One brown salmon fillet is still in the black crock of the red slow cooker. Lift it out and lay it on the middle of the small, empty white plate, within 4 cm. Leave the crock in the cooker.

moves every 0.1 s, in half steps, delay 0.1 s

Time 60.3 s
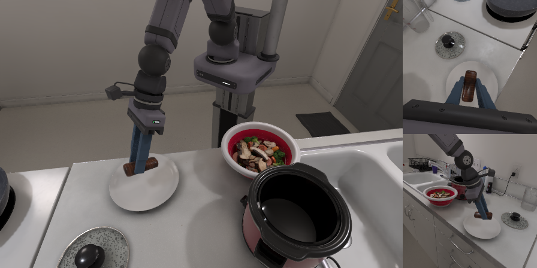C543 R455614341475591466445515582034e499504420

R500546502525504501500
R500540502520504500500
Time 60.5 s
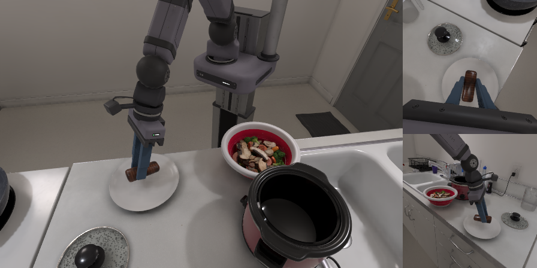C543 R455621341475594479447505584034e498511412

R500536500514502499500
R500528500508500500500
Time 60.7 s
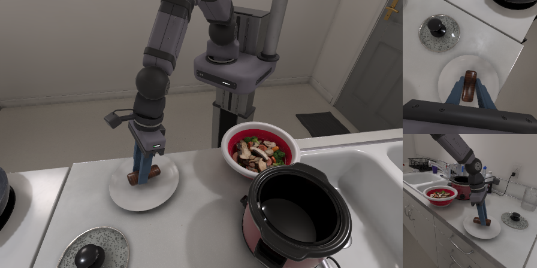C543 R455624341474595485448500585034e497513410

R500518500504500501500
R500508500
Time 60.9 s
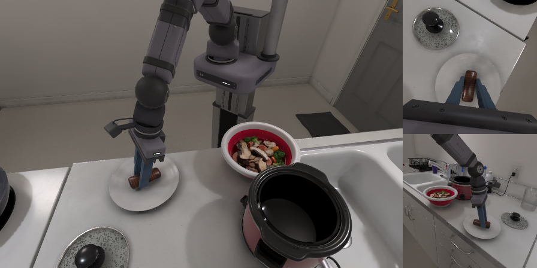C543 R455628341475596488448497585034e497516408

hold
hold
